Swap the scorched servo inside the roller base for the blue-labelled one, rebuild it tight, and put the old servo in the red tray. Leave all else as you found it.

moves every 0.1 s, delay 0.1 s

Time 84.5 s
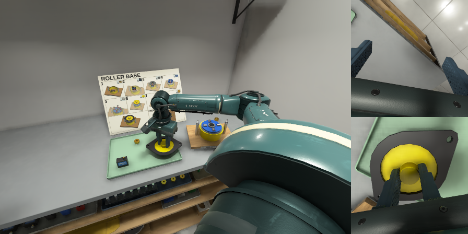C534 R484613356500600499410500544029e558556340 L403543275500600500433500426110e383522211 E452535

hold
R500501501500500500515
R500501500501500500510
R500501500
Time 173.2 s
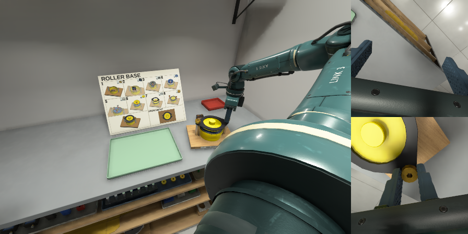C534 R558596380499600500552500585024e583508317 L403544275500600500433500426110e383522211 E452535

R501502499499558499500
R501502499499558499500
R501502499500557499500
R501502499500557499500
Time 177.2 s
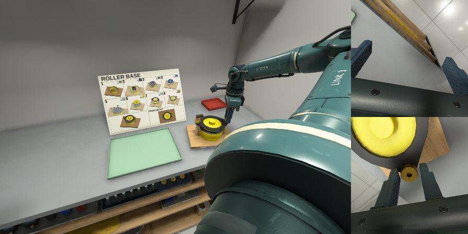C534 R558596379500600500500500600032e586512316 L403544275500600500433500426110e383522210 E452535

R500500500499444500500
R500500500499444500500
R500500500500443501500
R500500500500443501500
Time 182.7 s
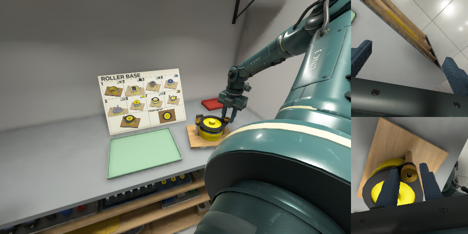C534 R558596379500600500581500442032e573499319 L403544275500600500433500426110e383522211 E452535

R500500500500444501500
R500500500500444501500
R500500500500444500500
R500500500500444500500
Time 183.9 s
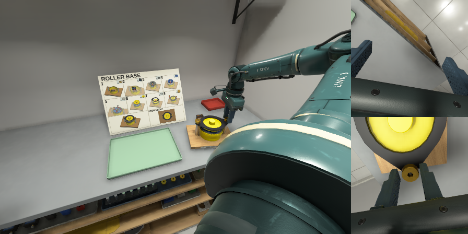C534 R558596379500600500469500595032e587513316 L403544275500600500433500426110e383522210 E452535

R500500500500444501500
R500500500500443500500
R500500500500443500500
R500500500500447500468
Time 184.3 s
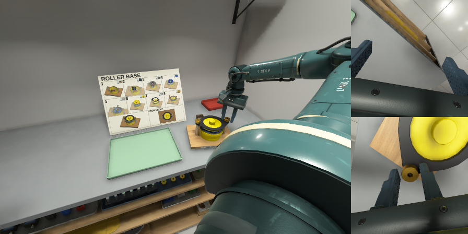C534 R558596379500600500409500541032e588516315 L403544275500600500433500426110e383522210 E452535

R500500500500466500500
hold
hold
hold
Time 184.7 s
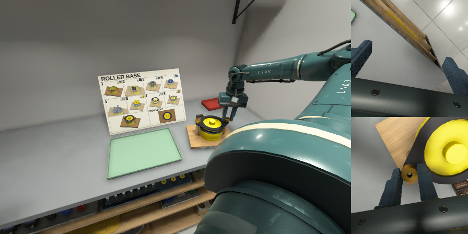C534 R558596379500600500401500512024e589517315 L403544275500600500433500426110e383522211 E452535

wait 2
R500500499500523500500
R500500499500546500500
R500500499500556500500
R500500500500557500500
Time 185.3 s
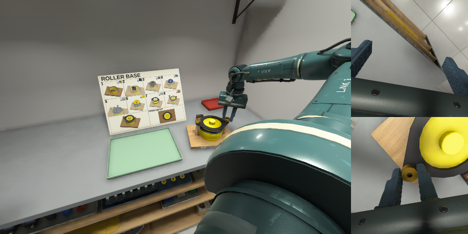C534 R558596379500600500410500543024e588516315 L403544275500600500433500426110e383522210 E452535

R500500499500556500500
R500500499500557499500
R500500499500557499500
R500500499500557500500
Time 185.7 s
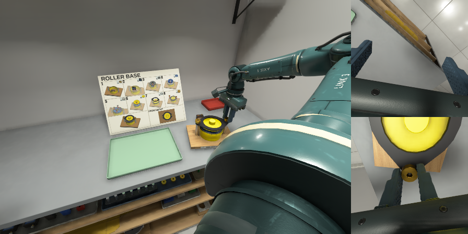C534 R558596379500600500482500598024e586512316 L403544275500600500433500426110e383522210 E452535

R500500499500556500500
R500500499500557500500
R500500499500557499500
R500501499500557499500
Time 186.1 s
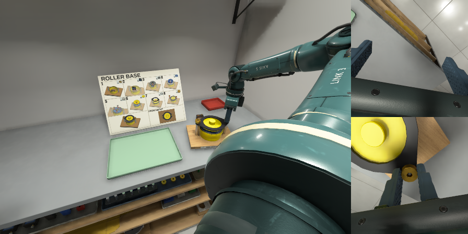C534 R558596380500600500552500586024e584509316 L403544275500600500433500426110e383522210 E452535

R500501499500556499500
R500501498500557500500
R500501498500557499500
R500501498500556499500
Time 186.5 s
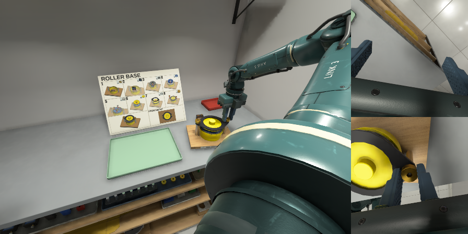C534 R558596380500600500600500508024e578503318 L403544275500600500433500426110e383522210 E452535

R500501498500556499500
R500501498499557500500
R500501498499557500500
R500501498499557499500
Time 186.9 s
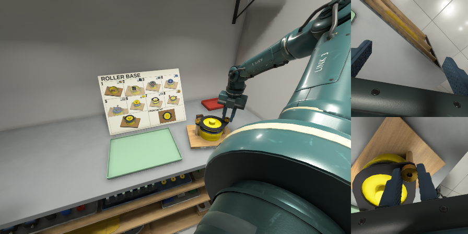C534 R558596380500600500573501431024e571498319 L403544275500600500433500426110e383522211 E452535

R500501498500556499500
R499501498500556499500e481491505
R499501499499557500500
R499501499499557500500
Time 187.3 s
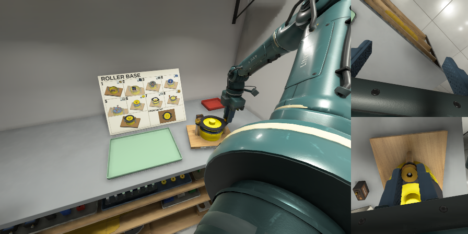C534 R558596380500600501509501400024e565494321 L403544275500600500433500426110e383522211 E452535

R500501499500557500500
R500501499500553500515
R500501499500533500508
R500501499500512500500
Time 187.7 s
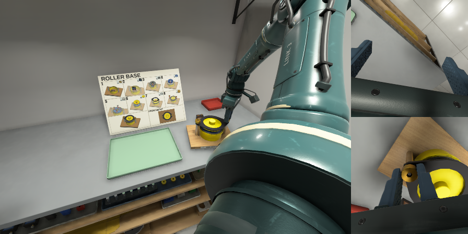C534 R558596379500600500428500430029e554491324 L403544275500600500433500426110e383522211 E452535

hold
hold
hold
R500500501500476500500
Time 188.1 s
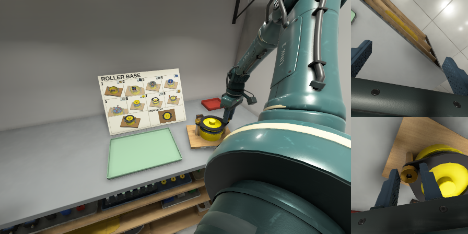C534 R558596379500600500425500434032e554491324 L403544275500600500433500426110e383522211 E452535

R500500501500453500500
R500500500499444500500
R500500500499444500500
R499500500500444500500
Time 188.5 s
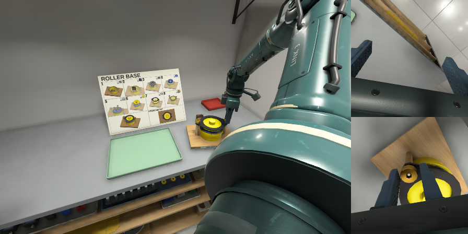C534 R558596379500600500481500402032e561493322 L403544275500600500433500426110e383522211 E452535

R500500500500444501500
R500500500500444500500
R500500501500444500500
R500500500500443500500
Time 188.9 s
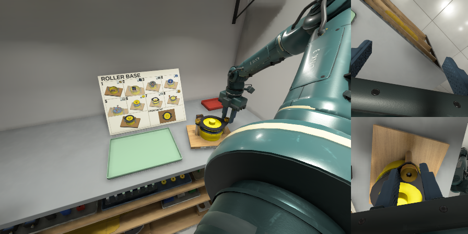C534 R558596379500600500568500427032e572498320 L403544275500600500433500426110e383522211 E452535

R500500500500444501500
R500500500499444501500
R500500500500444500500
R500500500500444500500
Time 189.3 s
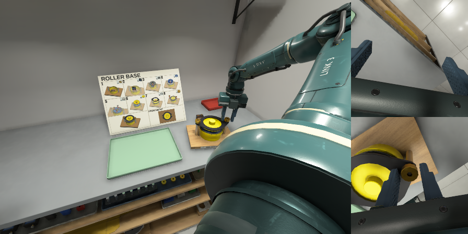C534 R558596379500600500600500501032e579504318 L403544275500600500433500426110e383522210 E452535

R500500500500444500500
R500500500500444500500
R500500500500443500500
R500501500499444500500
